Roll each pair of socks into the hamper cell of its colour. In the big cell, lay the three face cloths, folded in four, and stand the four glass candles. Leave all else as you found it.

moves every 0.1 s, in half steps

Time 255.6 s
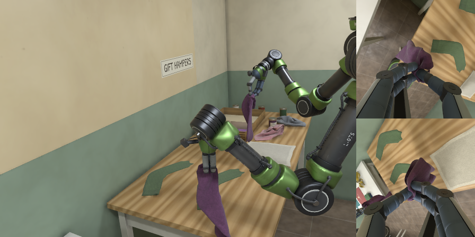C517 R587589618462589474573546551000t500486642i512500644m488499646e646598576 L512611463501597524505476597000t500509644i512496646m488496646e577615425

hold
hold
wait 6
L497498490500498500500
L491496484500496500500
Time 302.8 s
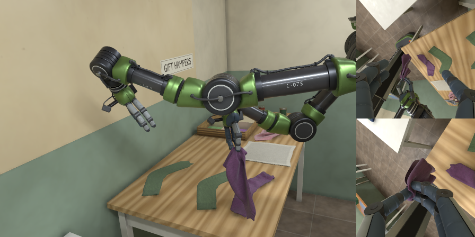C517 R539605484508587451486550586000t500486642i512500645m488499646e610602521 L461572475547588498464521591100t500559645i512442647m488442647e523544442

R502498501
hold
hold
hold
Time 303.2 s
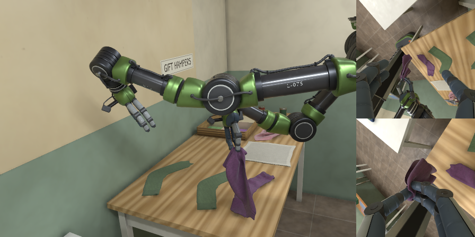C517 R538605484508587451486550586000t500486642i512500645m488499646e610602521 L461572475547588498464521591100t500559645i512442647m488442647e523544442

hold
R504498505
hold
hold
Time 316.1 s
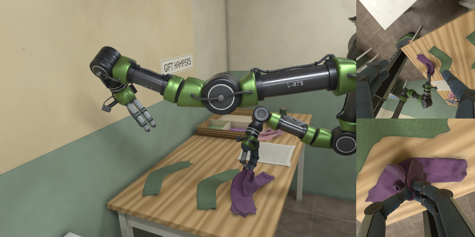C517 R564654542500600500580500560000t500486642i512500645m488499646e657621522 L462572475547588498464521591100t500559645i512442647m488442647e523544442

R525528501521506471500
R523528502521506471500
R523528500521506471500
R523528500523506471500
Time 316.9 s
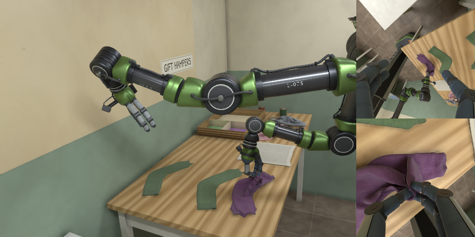C517 R571663542530594519578465552000t500487642i512500645m488499646e652621521 L461572475547588498464521591100t500559645i512442647m488442647e523544442

R506504500505502495500
hold
hold
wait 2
R499506498501502498500
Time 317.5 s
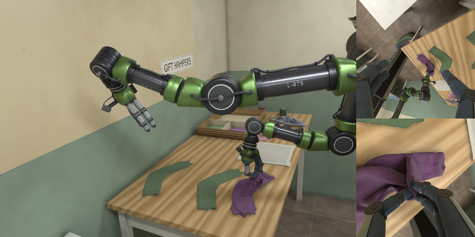C517 R572663542531593520578463551000t500487642i512500645m488499646e651621521 L461572475547588498464521591100t500559645i512442647m488442647e523544442

R498512494505504495500
R495522489507508490500
R492530486508512485500
R491536484508514485500
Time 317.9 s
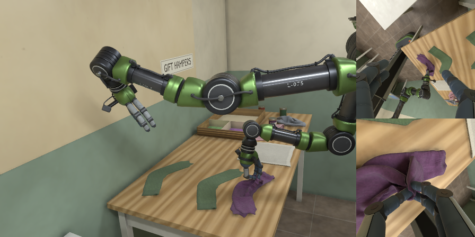C517 R571666541537590522578457547000t500487642i512500645m488499646e649620521 L462572475547588498464521591100t500559645i512442647m488442647e523544442

R492536486507516488500
R495532489506516490500t500516493
R496526493504512493500
R499516496503508497500
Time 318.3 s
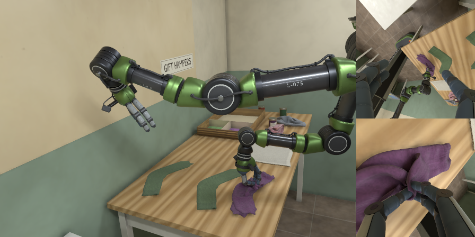C517 R569672539544587522578451538000t500487642i512500645m488499646e644619521 L461572475547588498464521591100t500559645i512442647m488442647e523544442

hold
R502502499500502500500
hold
hold
hold
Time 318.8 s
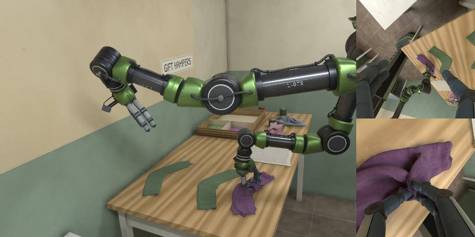C517 R569673539545587521578450537000t500487642i512500645m488499646e644619521 L461572475547588498464521591100t500559645i512442647m488442647e523544442

hold
R507500504499500502500
R511500509497502505500
R519500515496502509500
R523498523495504512500
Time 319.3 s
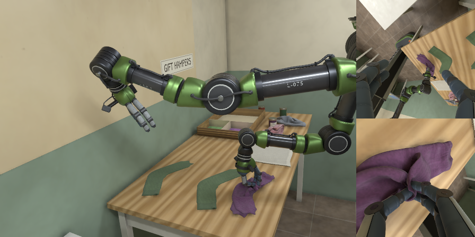C517 R570673540544588520580452537000t500487642i512500645m488499646e646619521 L461572475547588498464521591100t500559645i512442647m488442647e523544442

R526498526494504514500
R528498527494504514500
R525498524494504514500
R522498519
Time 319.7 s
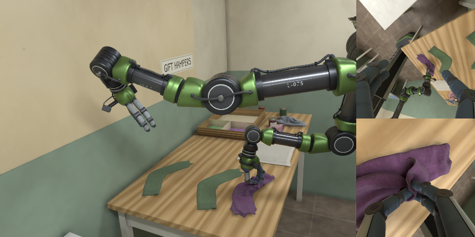C517 R574673544537592516584460537000t500487642i512500645m488499646e652621521 L462572475547588498464521591100t500559645i512442647m488442647e523544442

R513498511498502507500
hold
hold
hold
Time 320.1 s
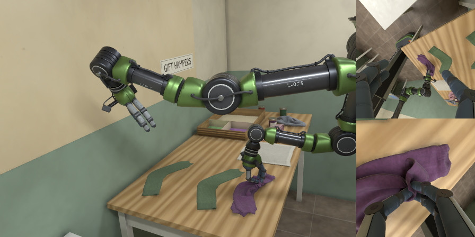C517 R575673545535593515585462536000t500487642i512500645m488499646e655621521 L461572475547588498464521591100t500559645i512442647m488442647e523544442

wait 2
Rm500484490
Rt500507498i500498498m500496496
Rt500489502i500520502m500520501
Rt500476503i500534502m500536501
Rt500473503i500532501m500534500
Rt500483502i500523500m500523500
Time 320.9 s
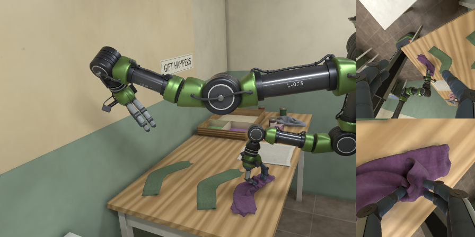C517 R575673545535593515585462536042t500468645i512527647m488527647e655621521 L461572475547588498464521591100t500559645i512442647m488442647e523544442

Rt500492501m500511500
Rt500496500m500505500
Rm500502500
Rt500497500
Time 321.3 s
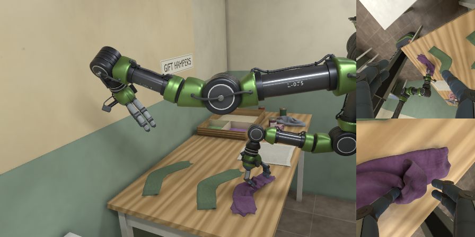C517 R575673545534593515585463536060t500461645i512538646m488538647e655621521 L462572475547588498464521591100t500559645i512442647m488442647e523544442

hold
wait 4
R504500501499500502500
R507500502
R509500504497500505500
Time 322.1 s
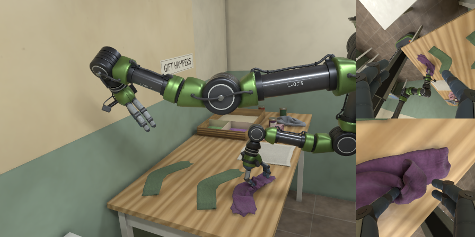C517 R576673545534593514586463536061t500460645i512538646m488538647e655621521 L461572475547588498464521591100t500559645i512442647m488442647e523544442

R512500505498500507500t500499500
R512500505498500507500
R512500505498500507500
R509498504498500507500
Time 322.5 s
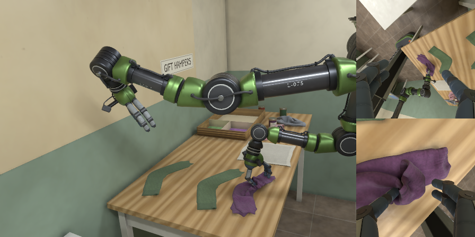C517 R577673546530594513587467537061t500459645i512538646m488538647e658622520 L462572475547588498464521591100t500559645i512442647m488442647e523544442

R511498503497500505500t500501500
R511500503497500505500
R512500505498500507500
R510500506498500507500t500501500
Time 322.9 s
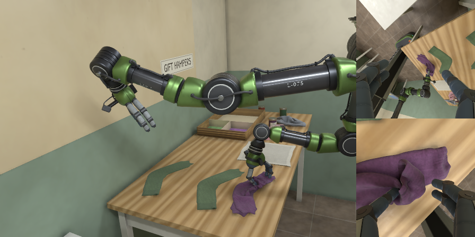C517 R578673546527595512588470537061t500460646i512538646m488538647e661622520 L461572475547588498464521591100t500559645i512442647m488442647e523544442

R512498505498500507500
R511498503498500507500
R511498503498500507500
R509498504496500507500
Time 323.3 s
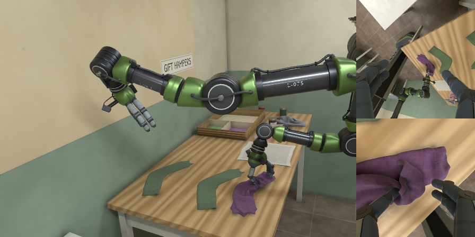C517 R580673547524597511589474538060t500460646i512538646m488538647e664622519 L462572475547588498464521591100t500559645i512442647m488442647e523544442

R510498506
R512500505497500505500
R511500503497500505500
R511500503498500507500
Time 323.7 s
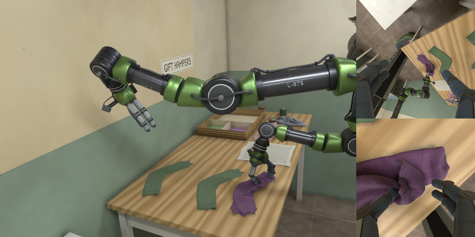C517 R581673547521597509590477538060t500460646i512538646m488538647e666622518 L462572475547588498464521591100t500559645i512442647m488442647e523544442

R511498503498500507500
R512498505498500507500
R511500503498500507500
R507500504497500505500
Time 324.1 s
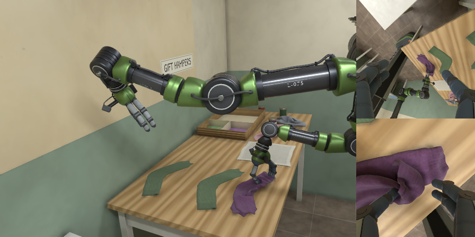C517 R582673548517598507590481538060t500460646i512538646m488538647e668622517 L462572475547588498464521591100t500559645i512442647m488442647e523544442

hold
R502498501
hold
hold
R501488502499496502500
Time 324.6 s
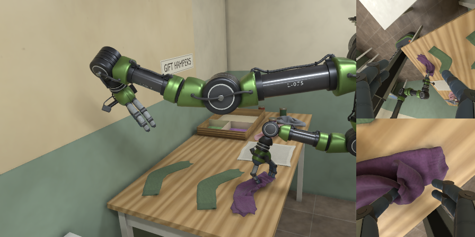C517 R583673548516598507591483539060t500460646i512538646m488538647e669622517 L462572475547588498464521591100t500559645i512442647m488442647e523544442

R499474504498494507500
R494454508495488512500
R493440510492486515500
R489430513490482517500
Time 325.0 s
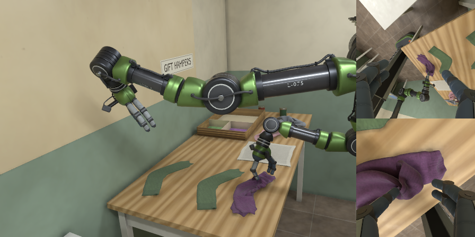C517 R582667549511599505589488544060t500461646i512538646m488538647e669622517 L462572475547588498464521591100t500559645i512442647m488442647e523544442

R489428513490482517500
R491436513492484515500
R493448510493488512500
R498468507496492507500
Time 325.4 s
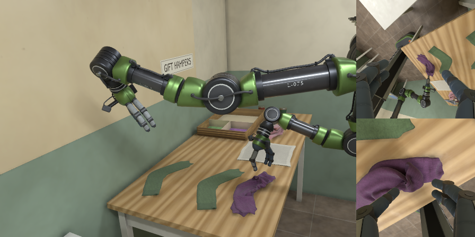C517 R579657551502600501586498552060t500461646i512538646m488538647e667622518 L462572475547588498464521591100t500559645i512442647m488442647e523544442

R499482502
hold
hold
hold
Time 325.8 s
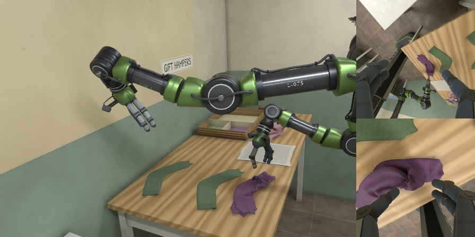C517 R579655551500600500585500553060t500461646i512538646m488538647e666622518 L462572475547588498464521591100t500559645i512442647m488442647e523544442

hold
R497506497t500505500i500495500m500495500
R490514494501500498500
R480526489503502495500t500505500i500495500m500495500
R473536485504502493500t500505500i500495500m500495500
